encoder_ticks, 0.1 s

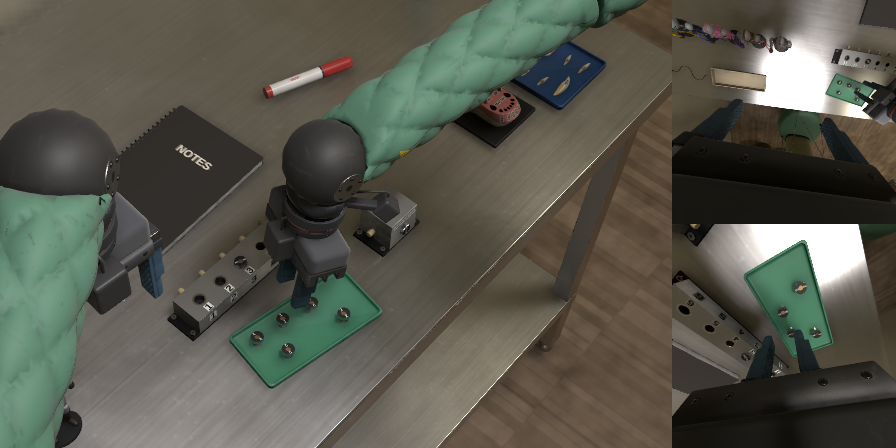R joints 107 25 -103 110 -79 70 11, 675 82 60, 5 16 -99, -95 31 0, 28. L joints 127 61 -100 111 114 -104 52, 646 346 306, 0 0 -100, 0 -100 0, 110. Torso joints 481. Camera 152 577 1147, 41 -44 -80, -70 -72 4
3271,2331,875,3304,1149,2843,2171,28,3489,2741,913,3311,3350,862,2635,110,481

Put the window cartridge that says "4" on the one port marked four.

3229,2312,911,3272,1175,2859,1868,28,3489,2742,912,3311,3349,863,2635,110,482
